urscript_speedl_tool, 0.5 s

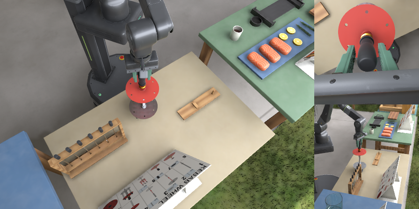R -35 678 455, -1 100 0, -98 -1 -22, 41. Base. Camera 1000, 3 89 45, 100 -3 0

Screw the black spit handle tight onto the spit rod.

speedl(in_tool([0.001, 0.000, 0.000, 0.00, 0.00, 0.23]), a=5)
rq_move(253)
set_base([0.000, 0.000, 0.000])
